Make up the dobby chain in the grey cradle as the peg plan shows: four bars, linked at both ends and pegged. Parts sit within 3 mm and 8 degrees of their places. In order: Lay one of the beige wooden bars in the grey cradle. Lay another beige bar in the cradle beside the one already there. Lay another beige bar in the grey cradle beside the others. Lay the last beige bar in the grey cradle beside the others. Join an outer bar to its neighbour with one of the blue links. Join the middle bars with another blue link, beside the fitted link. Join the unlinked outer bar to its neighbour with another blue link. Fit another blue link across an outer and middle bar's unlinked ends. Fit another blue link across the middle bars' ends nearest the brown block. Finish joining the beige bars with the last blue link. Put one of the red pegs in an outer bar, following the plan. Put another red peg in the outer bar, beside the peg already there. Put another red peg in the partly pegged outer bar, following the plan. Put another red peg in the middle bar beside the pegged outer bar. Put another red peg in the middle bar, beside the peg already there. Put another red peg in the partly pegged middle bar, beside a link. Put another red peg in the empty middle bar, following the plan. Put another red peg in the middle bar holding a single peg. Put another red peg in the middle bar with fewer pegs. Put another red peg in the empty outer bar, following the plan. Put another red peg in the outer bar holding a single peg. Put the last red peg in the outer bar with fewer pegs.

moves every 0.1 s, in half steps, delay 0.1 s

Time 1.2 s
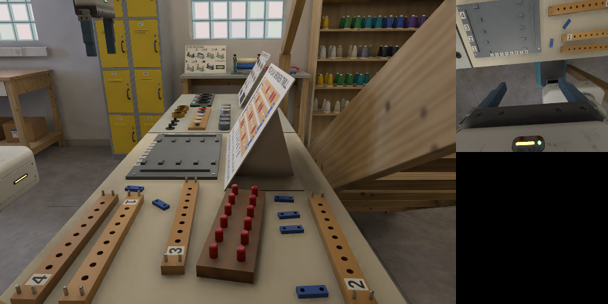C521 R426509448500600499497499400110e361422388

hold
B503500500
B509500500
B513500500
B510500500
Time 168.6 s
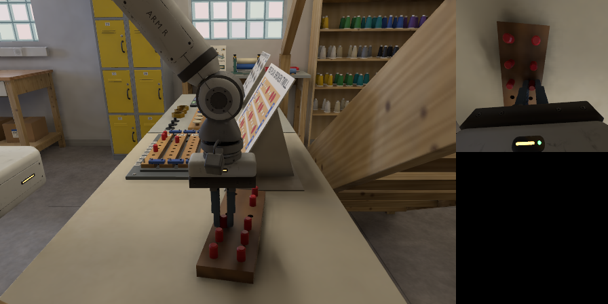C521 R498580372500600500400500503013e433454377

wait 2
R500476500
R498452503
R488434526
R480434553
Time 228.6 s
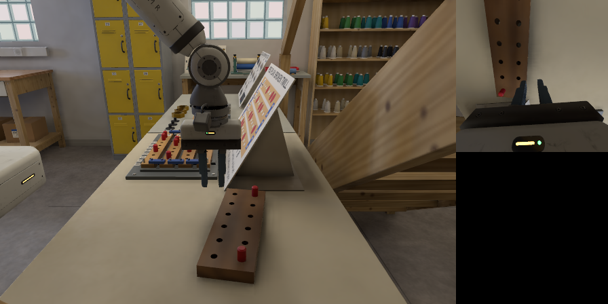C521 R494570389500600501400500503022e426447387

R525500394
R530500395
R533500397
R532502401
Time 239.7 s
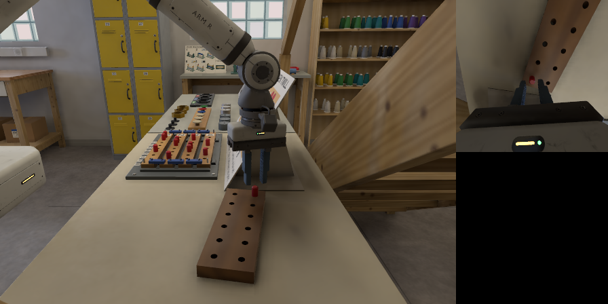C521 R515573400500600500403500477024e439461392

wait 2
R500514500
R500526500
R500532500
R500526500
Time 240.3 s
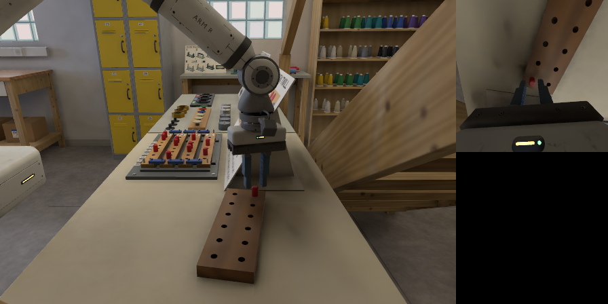C521 R515576400500600500403500477024e440463392

R497516500
hold
R500500500
R500500500498500499475
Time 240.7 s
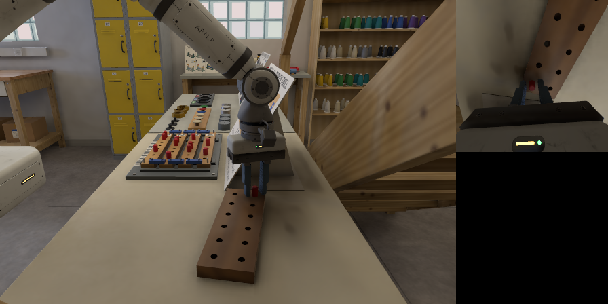C521 R515580400500600500403500477024e441465392

hold
hold
hold
hold
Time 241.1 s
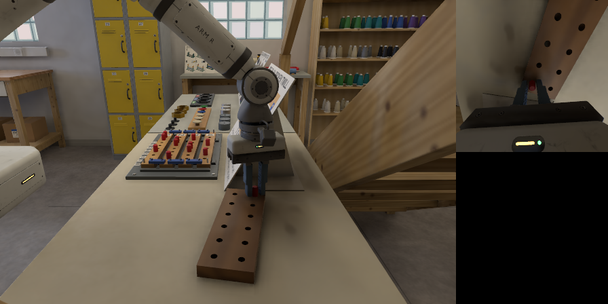C521 R515580400500600499403500477014e441465392

hold
hold
hold
R500476500
R497450498
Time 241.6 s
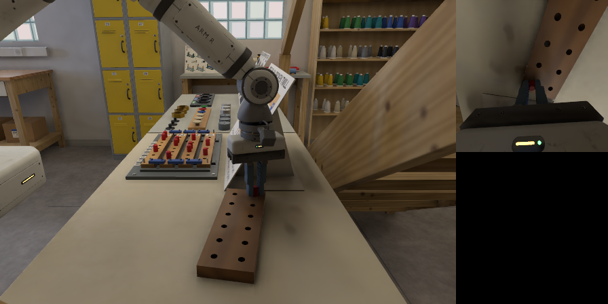C521 R515580400500600499403500477012e441465392

R482428491501502498500
R464424491502504501500
R446448515502508501500
R433482545499512502500
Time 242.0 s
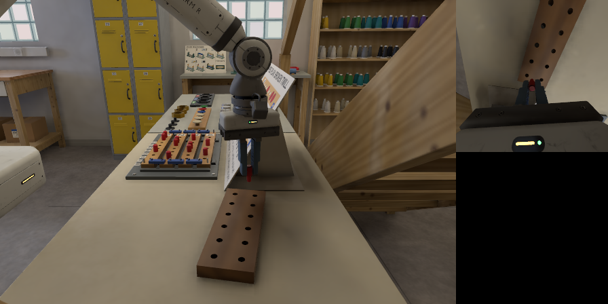C521 R510566399500600500402500479012e435456391

R438500576499514502500
R448500591500514500500
R457500600500512500500
R460500603502512501500
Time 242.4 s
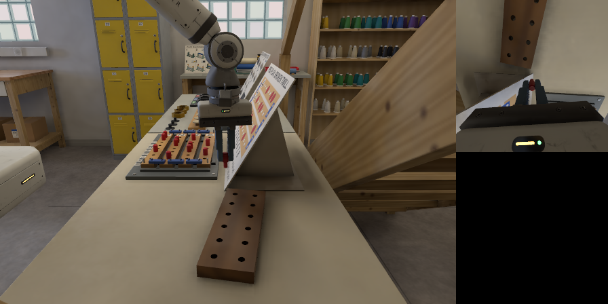C521 R498565415500600499401500489012e427449398

R463498602502512501500
R464500601502510501500
R461504601500510500500
R464512598500510500500
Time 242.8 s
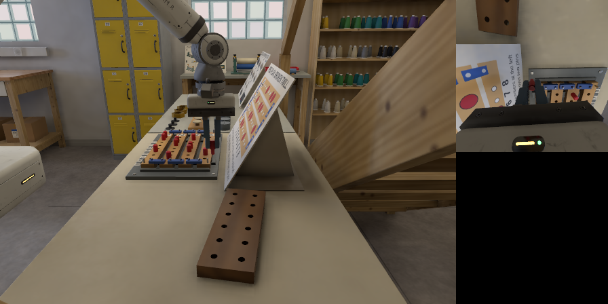C521 R490565437500600500400500497012e423448408

R471522578503510500500
R481530556
R490530527502504501500
R497522510
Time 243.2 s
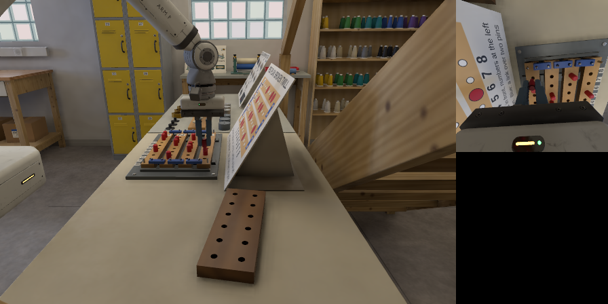C521 R485570452500600500400500503012e422451417

R500514500500500500500
R500508500
hold
hold
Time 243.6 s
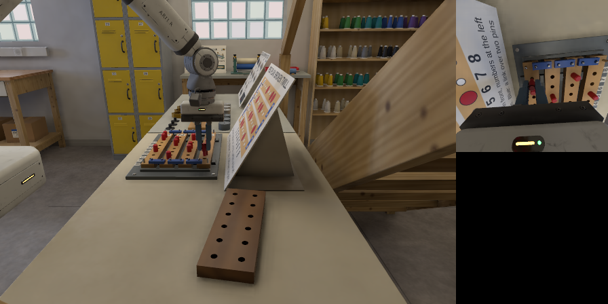C521 R485573453500600500400500503012e423453418

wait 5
R498502499
R500506497
R501510498
R500512500
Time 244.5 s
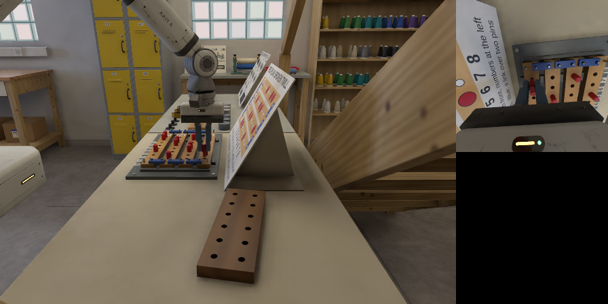C521 R485574452500600500400500503012e423453418

R499512502
R500512500
R500512500
R500512500
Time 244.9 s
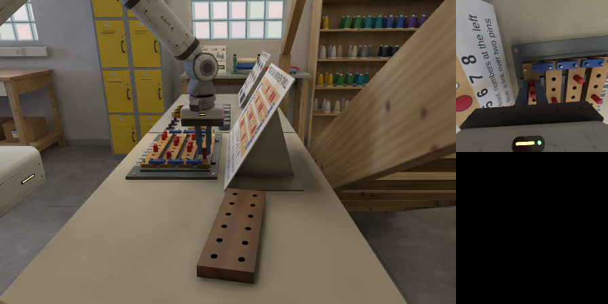C521 R485577452500600500400500503012e424455419

R500510500
R500510500
R500508500
hold
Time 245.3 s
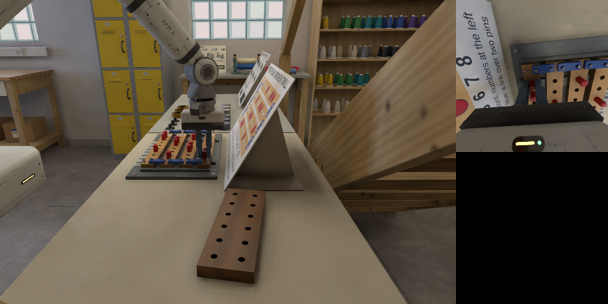C521 R485579452500600500400500503012e425456419

hold
R500500500
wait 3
R500500500500500500515
R500502500500500500510
hold
hold
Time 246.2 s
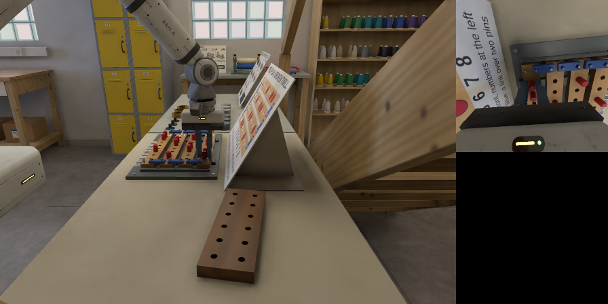C521 R485579452500600500400500503020e425456420

hold
hold
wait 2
R498476499
R498448503500500500517
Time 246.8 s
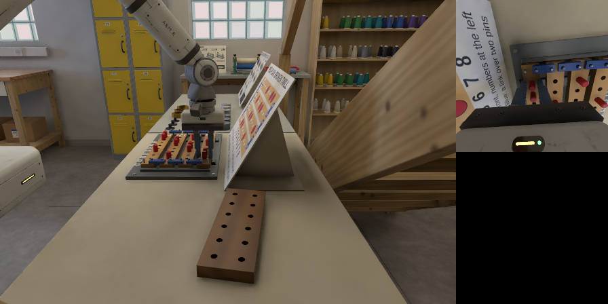C521 R485579452500600500400500503022e425456420

R489426522
R478422546
R469426567
R464432578
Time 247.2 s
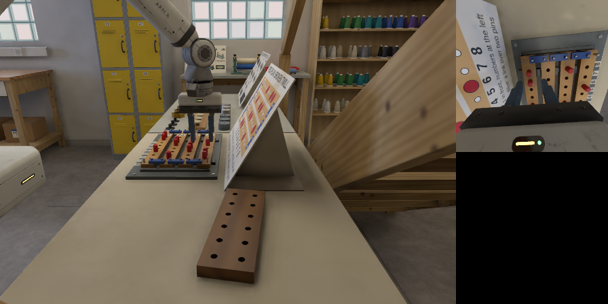C521 R483566457500600500400500503039e419450419

R461436581
R460436583
R459438584
R460440583
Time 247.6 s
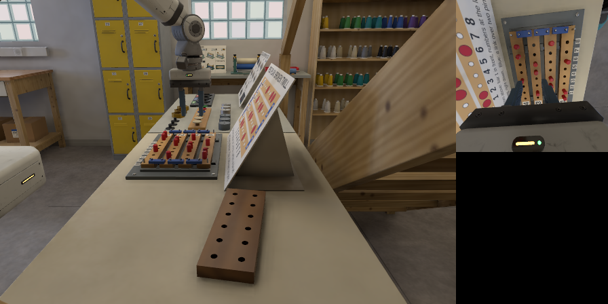C521 R475552474500600500400500503039e411446424

R466446572
R474456558
R481470538
R489484524
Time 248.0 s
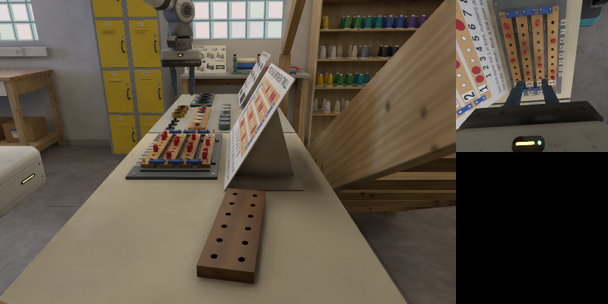C521 R468540489500600500400500503039e406446429

R493492512
R498496506
hold
hold
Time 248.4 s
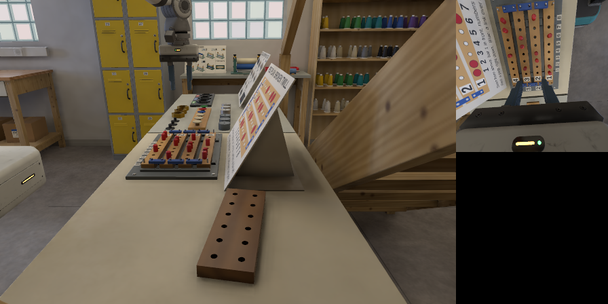C521 R466538493500600500400500503039e405446430

hold
hold
hold
hold
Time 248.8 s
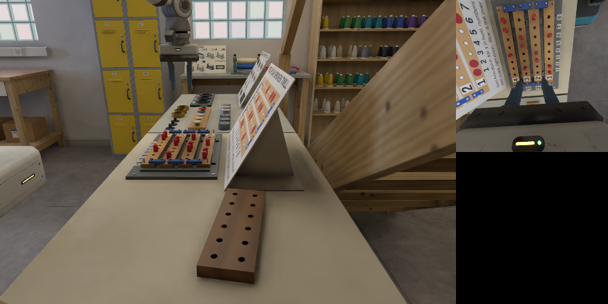C521 R466538493500600500400500503039e405446430

hold
hold
hold
hold
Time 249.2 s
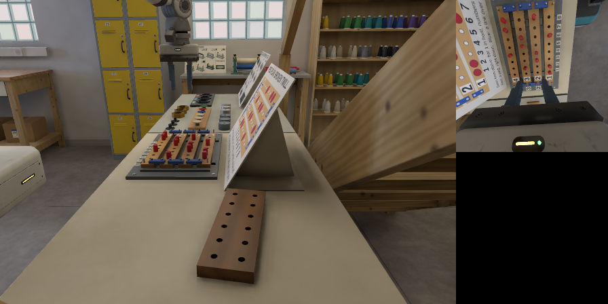C521 R466538493500600500400500503039e405446430

done
